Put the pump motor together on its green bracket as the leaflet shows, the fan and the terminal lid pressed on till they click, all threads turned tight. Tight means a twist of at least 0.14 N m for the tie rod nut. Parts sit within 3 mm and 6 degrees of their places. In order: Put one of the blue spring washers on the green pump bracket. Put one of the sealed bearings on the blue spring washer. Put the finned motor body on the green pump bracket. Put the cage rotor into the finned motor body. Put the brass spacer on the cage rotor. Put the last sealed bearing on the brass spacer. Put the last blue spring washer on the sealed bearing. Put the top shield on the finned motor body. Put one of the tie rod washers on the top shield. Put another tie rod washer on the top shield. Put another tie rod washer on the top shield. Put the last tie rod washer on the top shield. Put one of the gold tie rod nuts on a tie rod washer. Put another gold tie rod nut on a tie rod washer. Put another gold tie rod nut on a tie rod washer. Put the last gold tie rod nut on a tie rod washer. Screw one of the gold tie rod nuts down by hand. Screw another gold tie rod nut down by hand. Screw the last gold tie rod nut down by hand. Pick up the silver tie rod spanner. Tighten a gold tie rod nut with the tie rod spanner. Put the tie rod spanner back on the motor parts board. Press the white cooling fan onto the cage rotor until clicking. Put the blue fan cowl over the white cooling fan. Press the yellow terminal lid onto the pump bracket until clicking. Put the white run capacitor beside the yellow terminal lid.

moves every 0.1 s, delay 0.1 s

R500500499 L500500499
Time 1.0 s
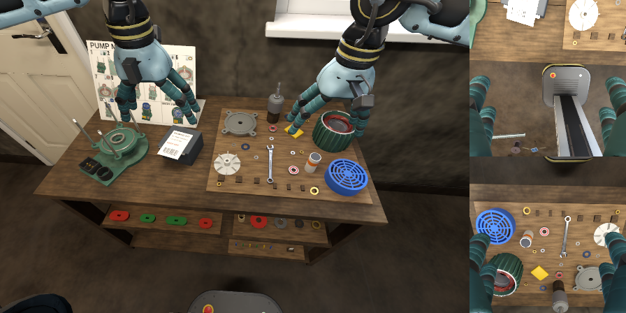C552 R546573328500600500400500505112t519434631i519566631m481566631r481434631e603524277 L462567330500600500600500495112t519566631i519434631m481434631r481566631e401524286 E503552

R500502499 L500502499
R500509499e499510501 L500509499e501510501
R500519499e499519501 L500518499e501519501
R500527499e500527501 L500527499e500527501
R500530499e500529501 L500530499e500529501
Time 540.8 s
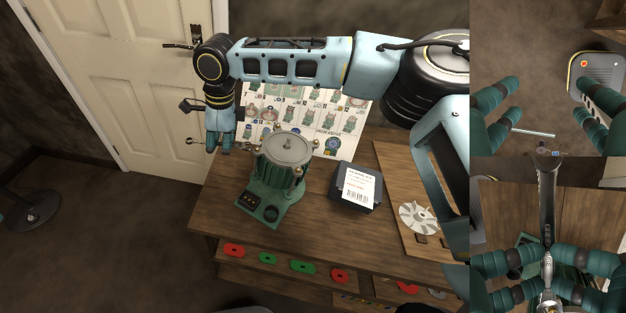C549 R492594341500600500514499599004t519490609i519510609m481510609r481490609e561532307 L393579279500600500599500513056t519536631i519464631m481463631r481536631e374558213 E493549

hold
hold
hold
R503498501
R506497505
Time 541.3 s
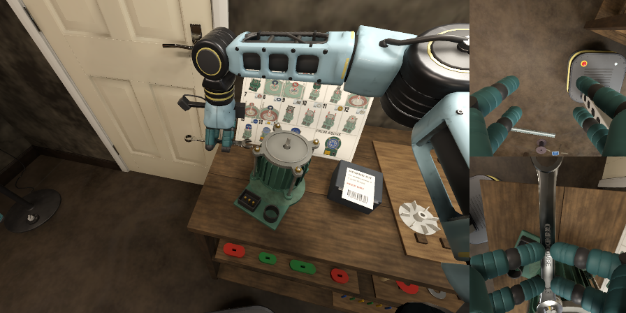C549 R492592341500600500514499599004t519490609i519510609m481510609r481490609e561531307 L393579279500600500599500513056t519536631i519464631m481463631r481536631e374558213 E493549

R512496510
R517495515
R523495521
R527496526
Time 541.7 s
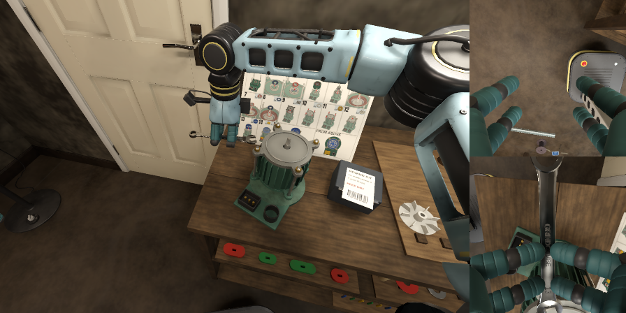C549 R495591344500600500514500599004t519490609i519510609m481510609r481490609e562531307 L393579279500600500599500513056t519536631i519464631m481463631r481536631e374558213 E493549

R527498526i499490492m499489492r499512490
R525500523
R517501515
hold
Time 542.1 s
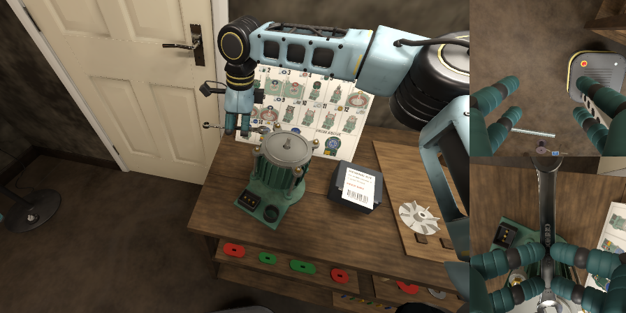C549 R502591352500600500514500599004t519490609i519510609m481510609r481490609e565533307 L393579279500600500599500513056t519536631i519464631m481463631r481536631e374558213 E493549

hold
hold
hold
B500501500
B503508500
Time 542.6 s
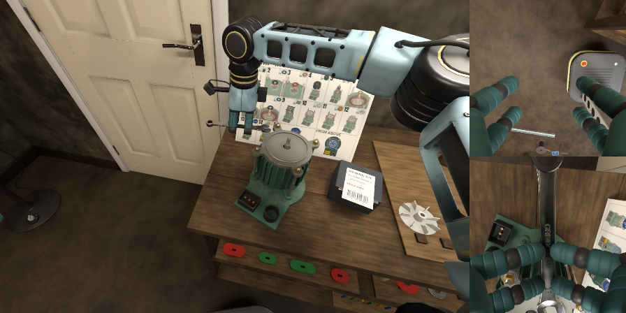C549 R504591354500600500514500599004t519490609i519510609m481510609r481490609e566534307 L393579279500600500599500513056t519536631i519464631m481463631r481536631e374558213 E493549

B506518500
B508524500
B506519500
R499499499
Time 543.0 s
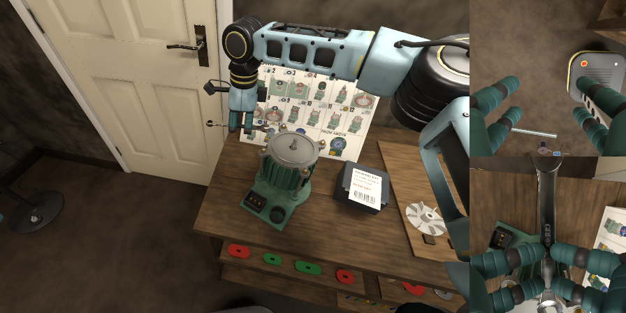C549 R504591354500600500514500599004t519490609i519510609m481510609r481490609e563534308 L392579280500600500599500513056t519536631i519464631m481463631r481536631e371558214 E493549

hold
hold
hold
hold
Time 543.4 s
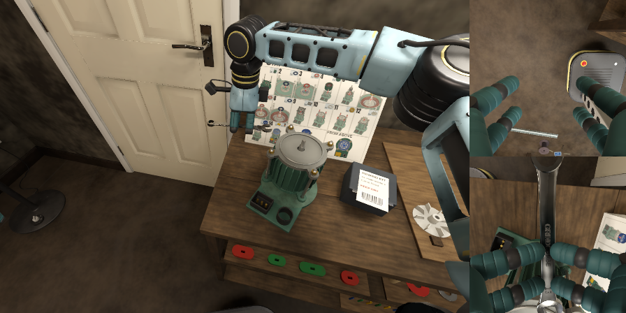C549 R505591354500600501514499599004t519490609i519510609m481510609r481490609e566534307 L393579279500600500599500513056t519536631i519464631m481463631r481536631e373558214 E493549

hold
hold
hold
hold
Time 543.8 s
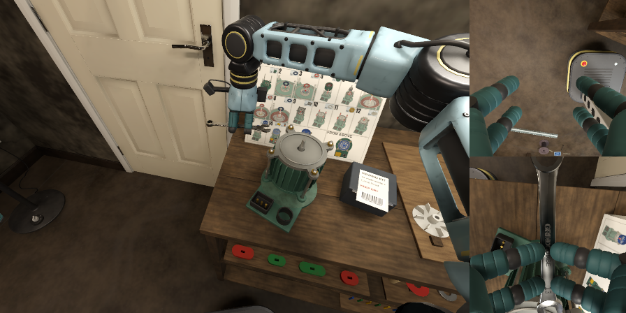C549 R505591354501600500514500599004t519490609i519510609m481510609r481490609e566534307 L393579279500600500599500513056t519536631i519464631m481463631r481536631e375558213 E493549

hold
hold
hold
hold
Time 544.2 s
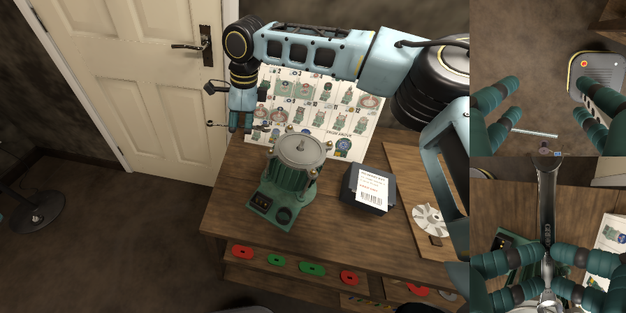C549 R504591354500600500514500599004t519490609i519510609m481510609r481490609e566534307 L393579279500600500599500513056t519536631i519464631m481463631r481536631e374558213 E493549

R508500505500503500500
R514500512500507500500
R523501522500511500500
R529501528500514501500
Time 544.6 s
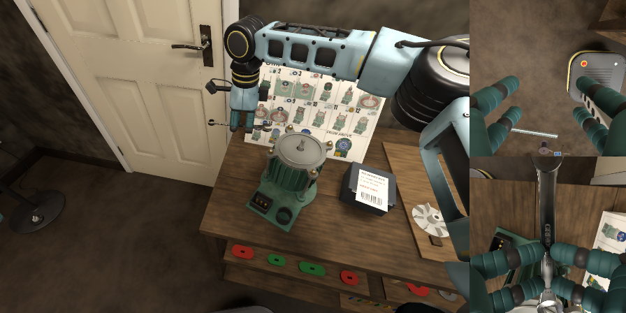C549 R505591355500600500515500599004t519490609i519510609m481510609r481490609e566534308 L393579279500600500599500513056t519536631i519464631m481463631r481536631e374558213 E493549

R531502529500515501500
R528502526500514500500
R520504518500510500500
R511506509
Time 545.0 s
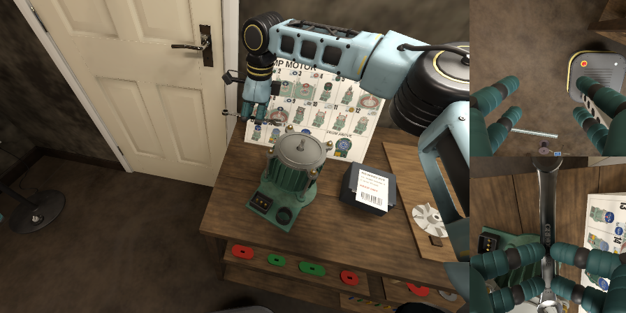C549 R514592364500600500531501595004t519490609i519510609m481510609r481490609e567536308 L393579279500600500599500513056t519536631i519464631m481463631r481536631e374558213 E493549

R506509503
R504511500
R503510499
R502508499
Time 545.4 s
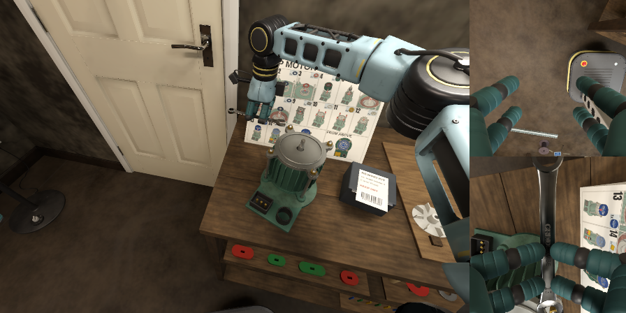C549 R517595367500600500536501593004t519490609i519510609m481510609r481490609e567538308 L393579279500600500599500513056t519536631i519464631m481463631r481536631e374558213 E493549

hold
hold
hold
hold
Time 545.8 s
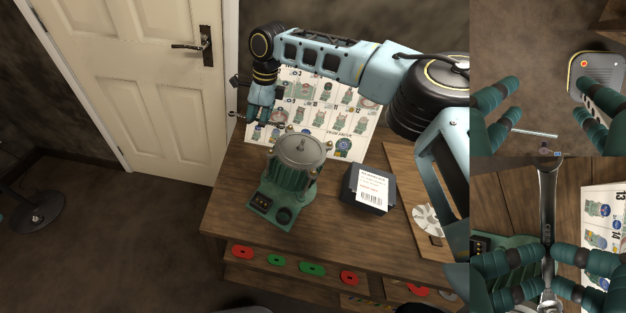C549 R517597367500600500536500593004t519490609i519510609m481510609r481490609e567539308 L393579279500600500599500513056t519536631i519464631m481463631r481536631e374558213 E493549

R501500495500496500500
R501500492501493500500
R500499489501490500500e507495498
R500499488500489500500
R500499488500488500500
